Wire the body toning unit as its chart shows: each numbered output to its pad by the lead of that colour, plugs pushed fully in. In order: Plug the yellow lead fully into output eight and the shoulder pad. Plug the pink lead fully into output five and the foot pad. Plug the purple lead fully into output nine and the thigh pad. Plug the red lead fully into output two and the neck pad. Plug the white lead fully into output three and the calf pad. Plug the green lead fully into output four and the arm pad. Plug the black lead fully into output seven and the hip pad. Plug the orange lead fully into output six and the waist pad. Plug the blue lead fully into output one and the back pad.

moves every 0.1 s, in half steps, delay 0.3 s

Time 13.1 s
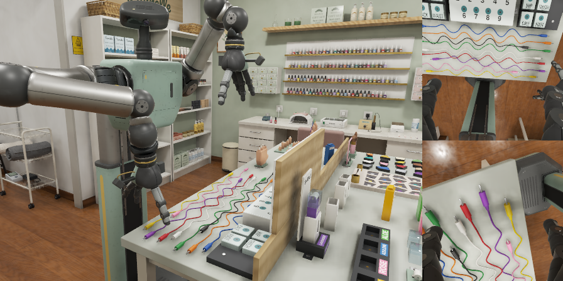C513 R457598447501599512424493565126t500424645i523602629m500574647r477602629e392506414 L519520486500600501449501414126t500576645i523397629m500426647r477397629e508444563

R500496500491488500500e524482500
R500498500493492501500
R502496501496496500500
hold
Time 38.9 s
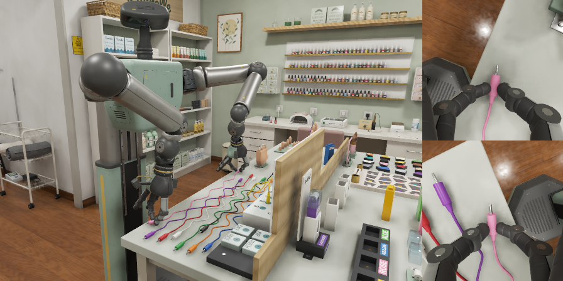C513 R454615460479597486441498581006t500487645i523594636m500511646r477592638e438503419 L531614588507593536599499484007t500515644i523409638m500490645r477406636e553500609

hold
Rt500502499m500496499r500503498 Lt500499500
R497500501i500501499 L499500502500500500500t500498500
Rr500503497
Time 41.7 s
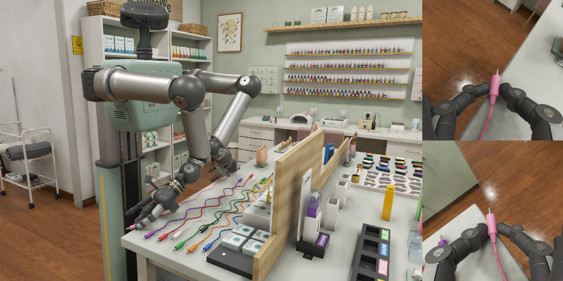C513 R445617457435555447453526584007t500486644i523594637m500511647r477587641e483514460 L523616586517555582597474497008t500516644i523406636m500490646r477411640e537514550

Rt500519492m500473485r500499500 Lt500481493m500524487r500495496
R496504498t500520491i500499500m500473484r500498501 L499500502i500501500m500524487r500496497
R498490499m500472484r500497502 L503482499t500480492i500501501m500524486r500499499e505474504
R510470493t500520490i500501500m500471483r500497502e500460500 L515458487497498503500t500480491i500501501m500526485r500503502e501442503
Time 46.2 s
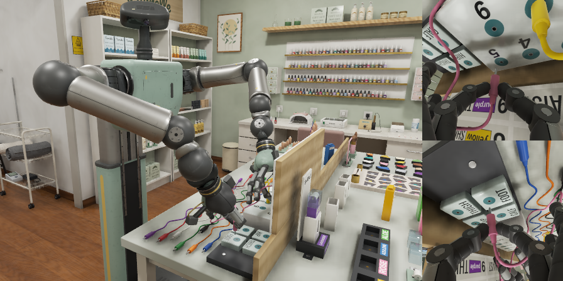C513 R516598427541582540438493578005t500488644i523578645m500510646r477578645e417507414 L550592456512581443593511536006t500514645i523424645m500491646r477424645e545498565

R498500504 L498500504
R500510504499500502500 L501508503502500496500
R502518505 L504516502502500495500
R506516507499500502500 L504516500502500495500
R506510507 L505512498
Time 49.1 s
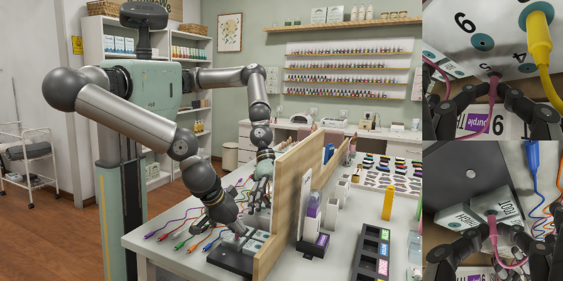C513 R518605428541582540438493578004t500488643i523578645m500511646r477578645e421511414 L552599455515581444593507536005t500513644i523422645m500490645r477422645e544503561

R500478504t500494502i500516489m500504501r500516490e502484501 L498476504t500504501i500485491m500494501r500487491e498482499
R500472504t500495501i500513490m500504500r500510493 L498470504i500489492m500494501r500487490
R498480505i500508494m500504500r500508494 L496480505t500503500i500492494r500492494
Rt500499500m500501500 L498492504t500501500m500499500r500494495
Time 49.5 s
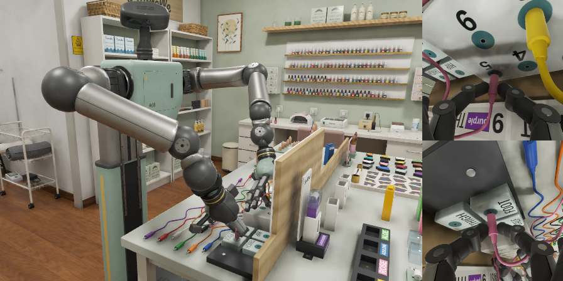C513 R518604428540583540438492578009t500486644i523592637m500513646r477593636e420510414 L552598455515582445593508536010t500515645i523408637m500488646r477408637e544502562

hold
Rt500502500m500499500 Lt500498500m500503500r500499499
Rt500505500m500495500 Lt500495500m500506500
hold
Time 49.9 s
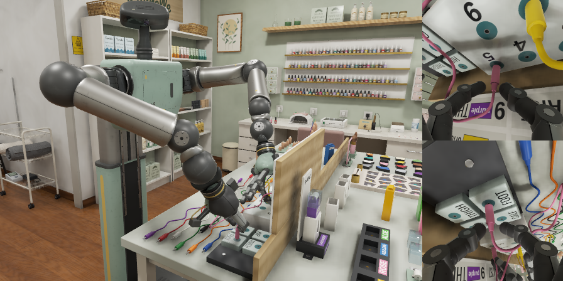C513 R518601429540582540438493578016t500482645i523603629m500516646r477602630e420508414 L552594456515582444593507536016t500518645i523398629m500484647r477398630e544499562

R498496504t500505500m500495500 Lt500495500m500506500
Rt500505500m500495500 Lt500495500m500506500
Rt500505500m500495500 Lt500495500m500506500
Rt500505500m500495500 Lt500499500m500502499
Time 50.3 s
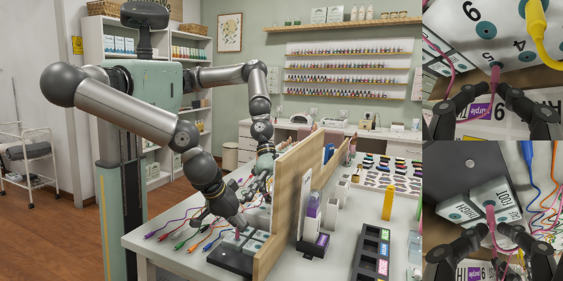C513 R518601429540582540438493578007t500487645i523603629m500512647r477603629e420508414 L552594455515582444593507536007t500514645i523397629m500489647r477397629e544499562

Rt500503498m500494497 Lt500494497i500502501m500511494r500503502
Rt500511495i500497502m500483492r500497503 Lt500487493i500505504m500520488r500505505
Rt500517491i500494505m500474486r500494505 Lt500483491i500506505m500525485r500506505
R499500502t500518491i500494505m500473485r500493506 L498500504t500483492i500506505m500526486r500506505
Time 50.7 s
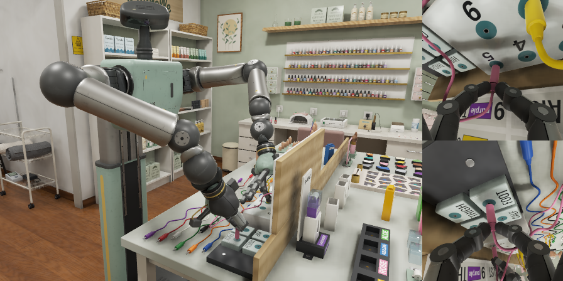C513 R518601429540582540438493578003t500489646i523603629m500510647r477603629e420507414 L552594455515582444593507536003t500512645i523398630m500491647r477398629e544499562

R496504500i500494505m500474486r500494505 L501504503i500506505r500507505
R494512499i500494505r500494505 L501512503i500506505r500506504
R494518499i500493505r500494505 L500518504i500507505m500525486
R494526499i500493505r500494504 L500524504
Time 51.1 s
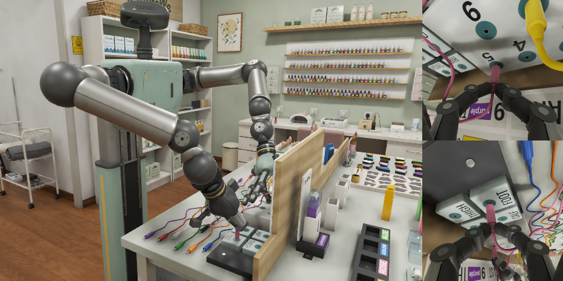C513 R518601429540582540438493578000t500490645i523597634m500508646r477597634e420508414 L552595455515582444593507536001t500511644i523405635m500492646r477408638e544499562

R494532499 L502530505
R494534499i500496503 L501534507i500504503r500497498
R492534498 L499530506i500505503
Ri500499500r500503498 Li500503502
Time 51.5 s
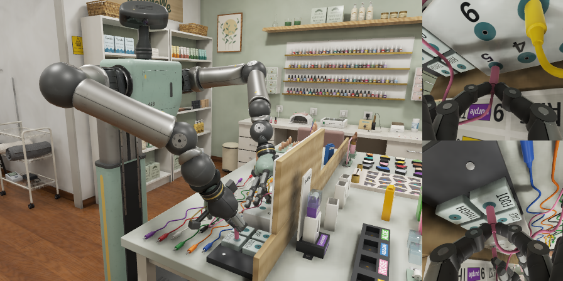C513 R518602428542582540438494578000t500492643i523589640m500509647r477587641e420509414 L552596455516581443593507536001t500511644i523411640m500492646r477415643e544501562

Li500500499
Li500500499
R491526500t500515493i500505497r500504497 L498526508t500485493m500525487r500495497
R493518501t500509496i500505497m500481490r500508495 L499518506t500490495i500495497m500518491
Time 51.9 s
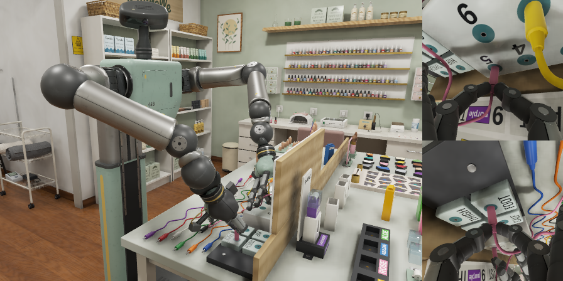C513 R518603428542582540437494578000t500492643i523585642m500510647r477585642e421509414 L552596455516581443593508536001t500510644i523415642m500492646r477415643e544502562

R495510502t500498500i500511493m500496497r500514490 L498508505t500501499i500488492m500503497r500490493
R494502499t500490502i500512491m500506500r500512491 L495498511t500508501i500484489m500492500r500487490
R491494496t500489501m500508500 L493488521t500509501i500487490m500491501
R483482488t500489502i500508494m500508501r500505496 L497476531t500509501m500490501r500491493e507476523
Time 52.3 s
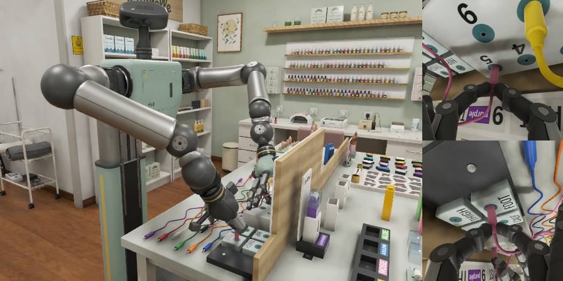C513 R518603428541582540438493578001t500491643i523588640m500510646r477590640e421509414 L552596455515581444593508536002t500511644i523411639m500491646r477411640e544501562

R482470483t500494500i500506495m500506500r500506495 L504466539t500505501m500495501r500493494e508468530
R485470475t500498500m500502500 L513464543t500502500r500496497e511474538
R497470468i500504497m500499500 L521466545i500499499m500501500r500497497e512480541
R505470460i500504497r500501499 L521470556504506500500m500501500
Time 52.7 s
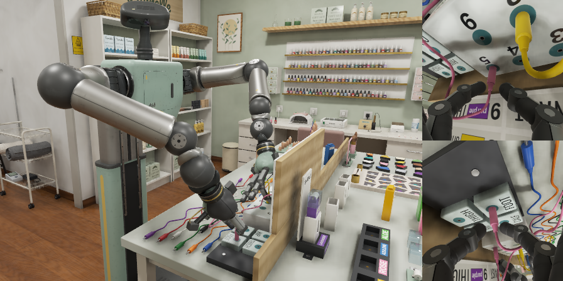C513 R516601426540582540438493578018t500481645i523596635m500517647r477599633e419508414 L552593460515582444593507536018t500519645i523399630m500483646r477402633e545498565

R502468457 L516472571507510499500r500498498
R486466467497498503500i500504497 L496480586512518497500r500496497
R467466481491496505500r500502498 L478488600520524496500
R445472510485492509500 L468494604521528497500r500498498e497462549
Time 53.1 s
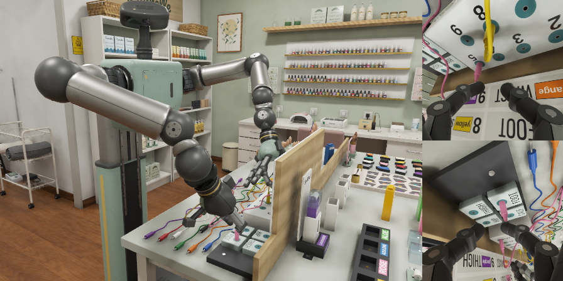C513 R516594416540582540438493578019t500480645i523600632m500518647r477601630e418504414 L556586473513583446594506533019t500519645i523398629m500482647r477400632e549490579

R426484537481488513500 L469496602521528497500e494464546
R417488546480486515500e454488499 L470496603521528497500e498480552
R418488548481486513500e454494499 L472498604521526497500e502494558
R420490549481488513500 L473498602521526497500e498490552
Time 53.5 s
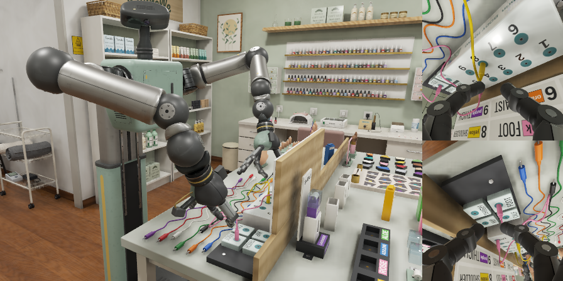C513 R504588417533588534434496575019t500480645i523602629m500517647r477601631e411499414 L550584494506590457599500514019t500519645i523398629m500482647r477397629e549482592

R420490549480488515500 L471496601521528497500
R418490548482486516500 L469496602521528497500e495496548
R416490549482486516500 L470498603521528497500e495500548
R416490549480486515500 L470498603521528497500e493494545
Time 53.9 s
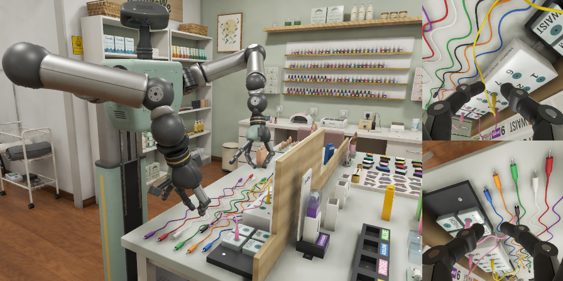C513 R487586427521595523427500568019t500480645i523603629m500517647r477601631e399498414 L544583516501595470600497494019t500519645i523397629m500482647r477397629e548479604

R418490548480488515500 L470498603521526497500e494504546
R425498545483488514500 L470500599521526497500e496508542
R431512541485488513500 L472506595521526497500e498512539
R445530534489490510500 L475520583517522497500e501526527
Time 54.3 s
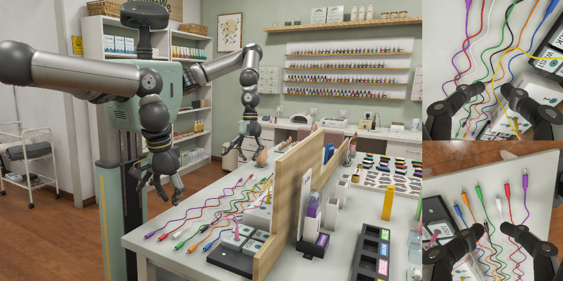C513 R468584437509599510421501561019t500480645i523603629m500517647r477601631e392497415 L537583539499599485596496472019t500519645i523397629m500482647r477397629e546479616

R461544524492494507500 L481540566514518498500e508532512
R476552513493496506500 L487554543510512498500
R490556507 L492562523e516546490
R497556503 L496564509503502499500e518556489
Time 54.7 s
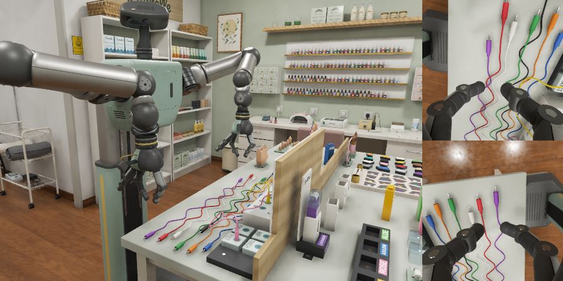C513 R456590444501600501416500555019t500480645i523603629m500517647r477601631e391498415 L532587557500600497590499456019t500519645i523397629m500482647r477397629e547484623

R499552502 L498560504
R499546502 L499552502500500500500
R499538502e510522498 L499544502e509538489
R497520501e503518497 L499526502e505530498
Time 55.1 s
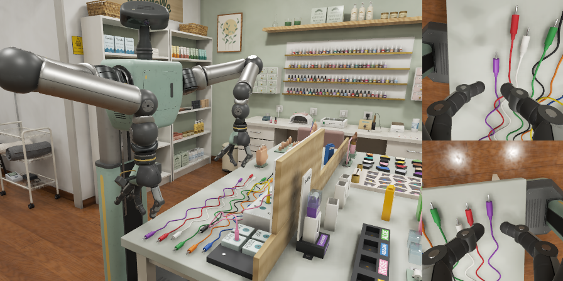C513 R455602444500600499416500554019t500480645i523603629m500517647r477601631e395502414 L531601560500600500588500453019t500519645i523397629m500482647r477397629e550494621

R499504502 L497508501
R499498502
hold
R499502502 L499500502500498500500
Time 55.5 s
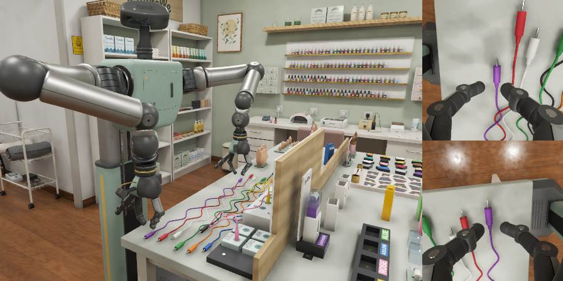C513 R455608444500600499416500554019t500480645i523603629m500517647r477601631e396505414 L531607560500600500589500454019t500519645i523397629m500482647r477397629e551500620

R501514503500502500500 L502512501500492500500
R500524504 L502524501500488500500
R498528504500502500500 L500526500500490500500
R499524502 L497522501500494500500
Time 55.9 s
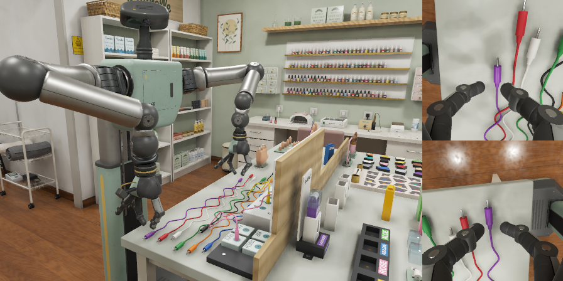C513 R455609445500600499416500554019t500480645i523603629m500517647r477601631e397505414 L531608560500600500590500456019t500519645i523397629m500482647r477397629e551500620

R499520502e501520498 L499518502
R499516502 L499516502
R497508501
R497504501
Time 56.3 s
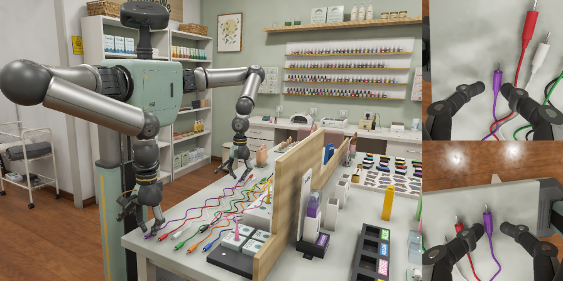C513 R455615445500600499416500555019t500480645i523603629m500517647r477601631e399508413 L532614560500600500592500461019t500519645i523397629m500482647r477397629e552504619

hold
hold
Rm500501501 L499504502
Rt500501501 L499506502
Lt500500501
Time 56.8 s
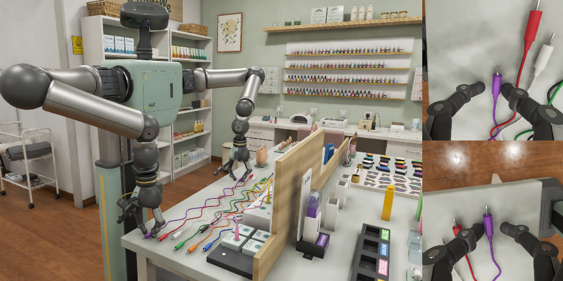C513 R455615445500600499416500555019t500480645i523603629m500517646r477601631e398509413 L532615560500600500592500460019t500519645i523397629m500483646r477397629e552505619

hold
Rt500501500 Lt500498500i500501501m500503499
Lt500495498i500504503m500509497r500505504
L497506501t500493497i500506505m500512496r500506505
R497502501 L497502503t500501501i500499499m500497501r500499499
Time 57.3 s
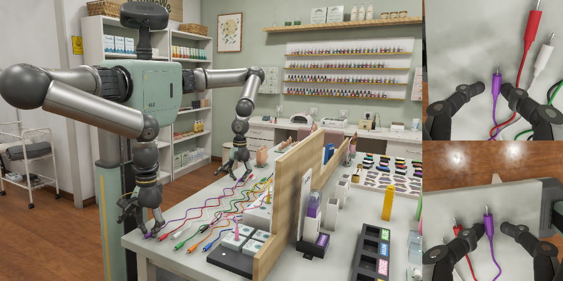C513 R455615445500600499416501555019t500481645i523603629m500517647r477601631e398509413 L532615560501600500592500460019t500519645i523398629m500483646r477397629e552505619

R497498501 L497496503t500503502
Lt500504502i500496497m500491503
L497496501t500504502m500496502
Rt500502500m500498500r500502498 Lt500500501m500501501
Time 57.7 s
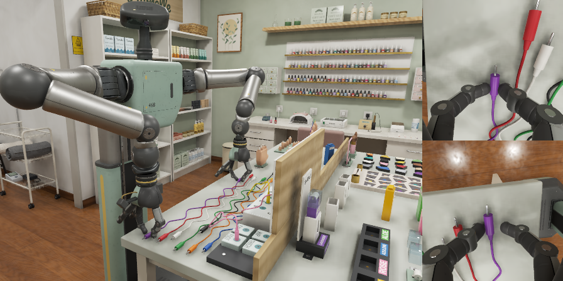C513 R455615445500600499416500555018t500481645i523603629m500517647r477601631e398509413 L532615560500600500592500460014t500517644i523399630m500486645r477399631e552505619

Rt500505500m500495500 Lt500495500m500505500
Rt500505500m500494500 Lm500506499
Rt500505500r500502498 Lt500494499m500506499
Rt500504499i500498501m500494498r500501499 Lt500496499i500502502m500506498r500502502
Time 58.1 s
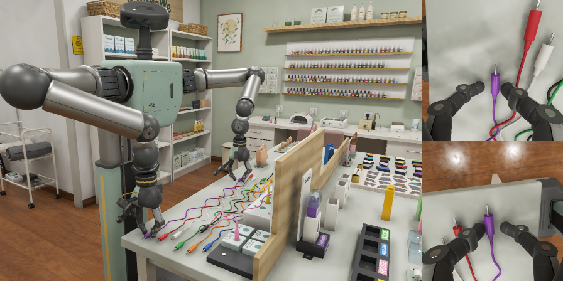C513 R455615445500600499417500555016t500483645i523603629m500516647r477601631e398509413 L531615560500600500592500460017t500519645i523397629m500484647r477397629e552505619

Rt500505498i500494505m500493497r500498502 L499500502t500499500i500501500m500501500r500499500
Rt500505498i500494505m500493497r500496503 Lt500499499m500502499
Ri500494505r500496503 Lt500496498i500502502m500505498r500503503
Ri500494505r500496503 Li500503502m500506498r500506505
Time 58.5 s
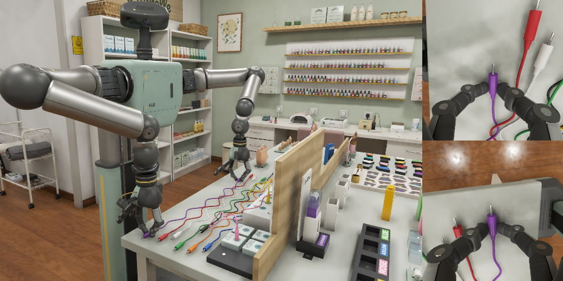C513 R455615445500600499417500555007t500486645i523600631m500511646r477600632e398509413 L532615560500600500592500460008t500514645i523398630m500488646r477398629e552505619

Ri500493505r500495504 Li500503502r500506505
Ri500493504r500494504 Li500503503r500505504
Ri500496503r500496503 Li500506505r500505504
Ri500496502r500499500 Li500507505r500505503
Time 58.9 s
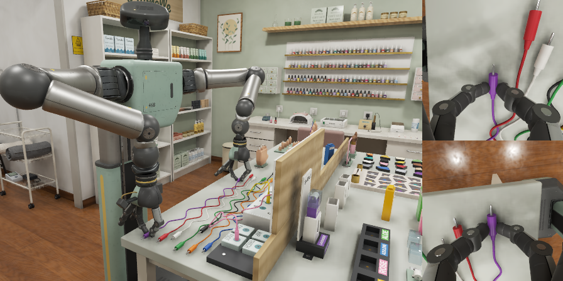C513 R455615445500600499417500555006t500487645i523593637m500511646r477595636e398509413 L532615560500600500592500460007t500513644i523403634m500489646r477402634e552505619

R499498502500502500500r500499501 L498498504500498500500i500504503r500503502
R498498504500512500500 L496498518500488500500i500500499r500502501
R496498505500524500500 L495500535500478500500i500501500r500504502e491522544
R491498509496532505500r500501499 L494500548503470499500e489518548
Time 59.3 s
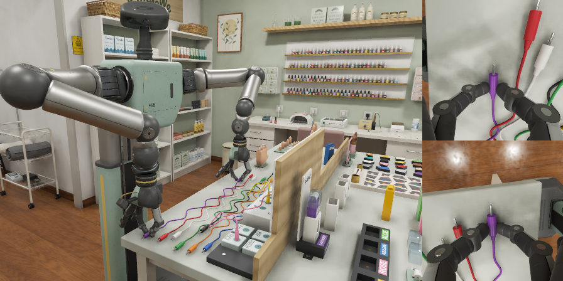C513 R455615445500600499417500556006t500487645i523587640m500511646r477591638e398509413 L531615560500600500592500461006t500513644i523410639m500489646r477408638e552505619

R489498515491532509500r500503498 L490500555507470499500i500504503r500504503e490510535
R489500519489530515500 L492500556516474499500e498502504
R486500522487526518500r500501499 L492502551523478497500e507496475
R483500523484524521500r500500499 L491502549528482495500e513488447
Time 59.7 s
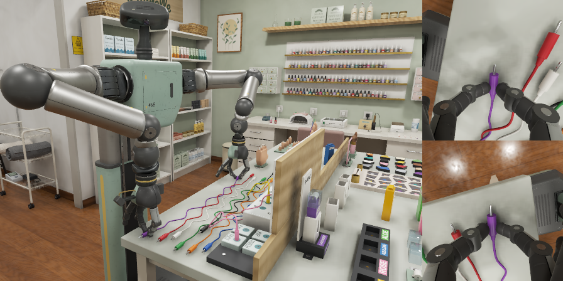C513 R454615446496600497430500572006t500487645i523587640m500511646r477591638e402509413 L530614569500600503598500480006t500513644i523410639m500490646r477412640e550507628

R481500522483522523500e605492515 L490500546532488497500i500500499r500499499e517486439
R480502524483522523500r500498501e608484523 L491502544529490498500e513494438
R484502521486520520500r500494503e596482526 L494502537525490498500e509492447
R489500515492512512500e555490519 L495500524516494499500i500501500r500501500e506494463
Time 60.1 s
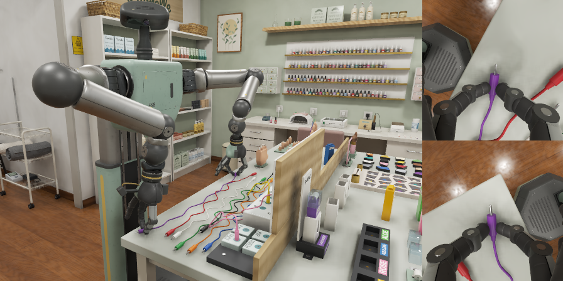C513 R450615451480597488444499583006t500487645i523587640m500511646r477592637e422507415 L529614580501598522600500493005t500513644i523413641m500490646r477413641e552505619

hold
R496500500t500503499m500495498r500499501
Ri500502499m500496499r500502499
Ri500503499r500503499
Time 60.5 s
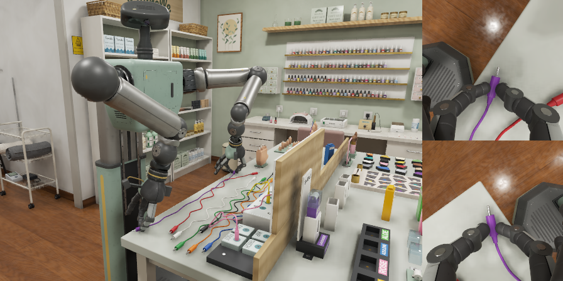C513 R448615453470594483453501588006t500488644i523587640m500511646r477586640e435505418 L528614585501594534600500498005t500513644i523414640m500490646r477413640e553504612

Ri500503498
Ri500502499m500495498r500502499
hold
Rm500494498
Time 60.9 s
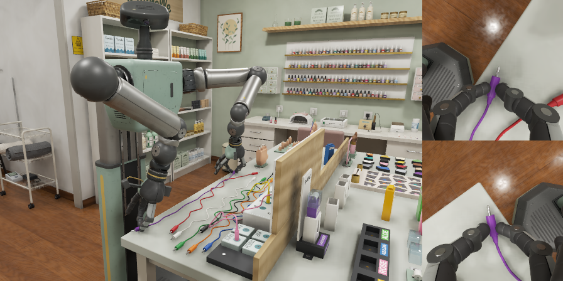C513 R448615453470594483452500588006t500488644i523589639m500512646r477589639e435505418 L528614585501594534600500498005t500513644i523414640m500490646r477413640e553504612

Rt500503499i500498501m500493498r500499501
R495500502499500502500r500498501 L495502502500500500500
R488500508i500497502 L486502507502500501500
R481500513498500504500r500498501 L480500511504500500500
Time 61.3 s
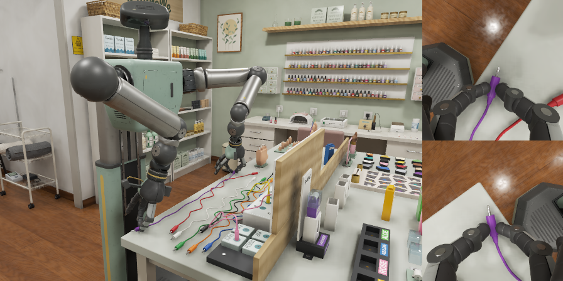C513 R448615453470594483452500588006t500488644i523590639m500511646r477590639e434505418 L528614585501594534600500498005t500513644i523414640m500490646r477413640e553504612

R476500513498500505500e519496507 L476500513504500500500
R481502513494500504500e534490513 L480502511504500495500
R489504510483500499500e556494526 L486504507506500487500e504494443
R494506508475502497500m500495498e581502539 L491508500510500478500e502486400
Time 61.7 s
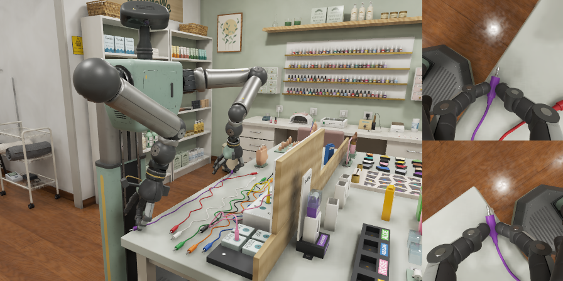C513 R445615455468593482452500588005t500488644i523588640m500511647r477587640e437505419 L525614587501593537600500498005t500513644i523414640m500490646r477413640e553505610

R498510505471502500500e599506557 L494512499513498475500e493498376
R498514504471504506500m500495498e610510572 L495516498518496475500e484508367
R500518504472506513500e605516583 L495518498524496480500e476516366
R500518504476506520500e590520583 L495520498527494488500e467518379
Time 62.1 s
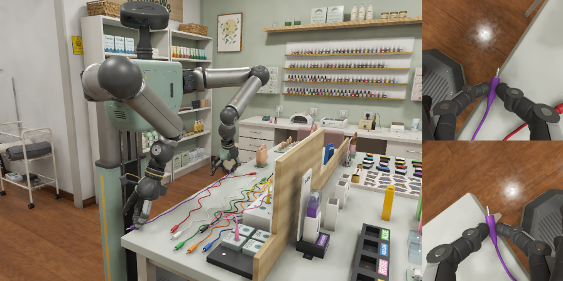C513 R443615456468589468453515587006t500487644i523587641m500511646r477587640e453504427 L523615588514589543599486498005t500513644i523414640m500490645r477413640e553503592

R500518504480506524500e575520576 L495520498531492494500e467518399
R501518503486508526500e558518571 L496518498530492501500e465522418
R501518503487510529500e550522569 L497518501531492503500e465526427
R499518502489510528500e541532560 L497520501530492503500e469536444
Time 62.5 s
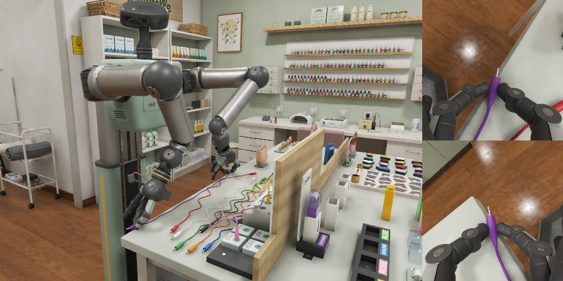C513 R444616456456576452453526585007t500487644i523587641m500512646r477587640e473506445 L523616587522576561597474498008t500514643i523414640m500489646r477413640e546505565

R499518502490508526500e527544543 L497520501527492504500e475548458
R497516501493506521500e512548523 L497518503522492506500e485544475
L496516505511496505500e494530493
R495514502503502503500 L496516505
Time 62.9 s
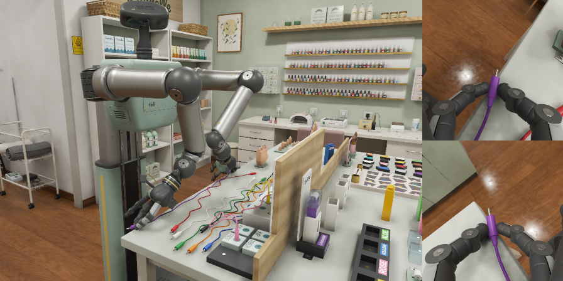C513 R444617456438559448453526584007t500487644i523587641m500512647r477587640e483511458 L523616586519559578596474497008t500514643i523414640m500489646r477413640e539511552

hold
hold
Rt500509497i500501499m500487494r500501500 Lt500491498i500498499m500512495r500499499
Rt500517493m500475487 Lt500484494i500498500m500522488r500499500
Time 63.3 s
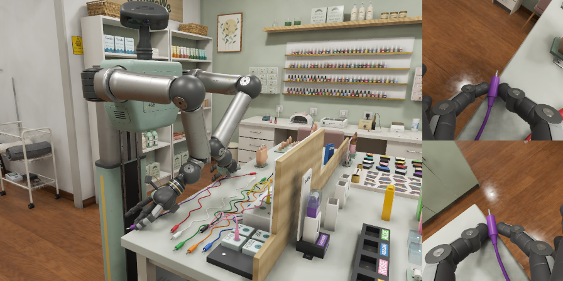C513 R445617457435554447453526584007t500486644i523587641m500512647r477587640e483515460 L523616586518555582596473497008t500515644i523414640m500489646r477413640e538514550

R496508500t500519492i500499500m500473485r500498501 L498510505t500483494i500499500m500523488r500500501
R498494499i500498501m500473485r500498501 L498496504i500501501m500523487r500501501
R504474495t500520491i500497502m500472484e499462497 L505478498t500482493i500503501m500524487r500503501e505468504
R518452489i500497502m500470483r500497501e500440500 L519454491t500482492i500503502m500525486r500501500e501442503
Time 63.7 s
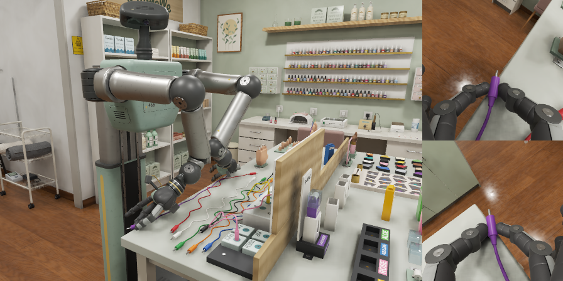C513 R445617456435554447453526584006t500487644i523587640m500510646r477588640e483515460 L523616586518555582596474497006t500514644i523412640m500490645r477412640e538514550

R526438486t500520490i500495503m500469482r500496502e498428504 L526438486t500482492i500504502m500527485r500503501e496428500
R524430487t500521490i500495502m500468481r500495503e495424506 L525432485t500481491i500504502m500528484r500504502e491424500
R520428489t500522489i500496502m500467480r500495502e494422513 L519430487i500504502m500529483e484424497
R517430492i500496502m500466479r500496502e491424516 L517430488t500480490m500530482r500504502e479426497
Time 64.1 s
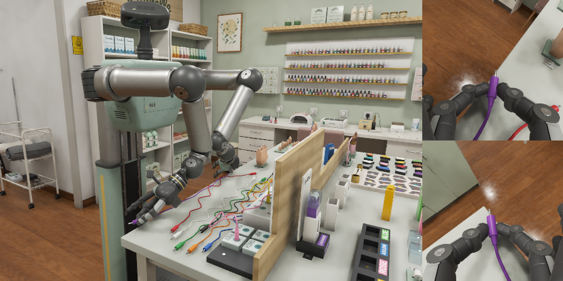C513 R448610455435555448453525585005t500488644i523585642m500511646r477585642e483508460 L526610585516556581597475497006t500513644i523415641m500490646r477415641e538508551

R511430494t500522488m500465478r500497501e488424521 L513430491t500479490i500502501m500531481e476426500
R511430496t500523488r500498501e486428522 L510432492t500478489i500502501m500532480r500502501e476432504
R511434496m500464477e485432524 L511436494i500502501m500533479r500502501e474436504
R508448497t500524487i500499500m500464476e486448520 L509448495t500477488i500502501m500534478e477450503
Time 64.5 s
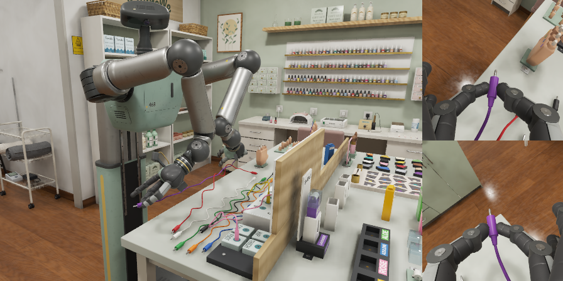C513 R452593452435555449454524585005t500488644i523579645m500511646r477579644e481486463 L531593581516556581597476498005t500513644i523419643m500490646r477419643e534486551

R505464498 L506464496
R503482499 L503482499
L500494500
Li500501501m500535478r500502501
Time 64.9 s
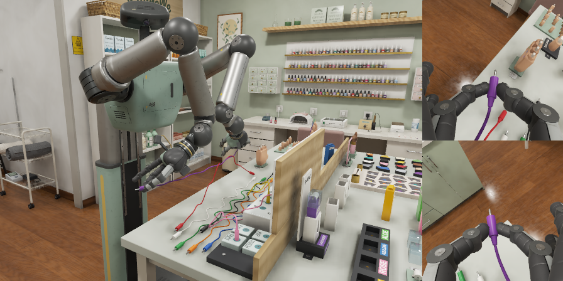C513 R455581451435555449454524585005t500488644i523577645m500511646r477578645e477474467 L533581580516556581597476498005t500512644i523421644m500490646r477421644e529474553

hold
hold
hold
L497502501
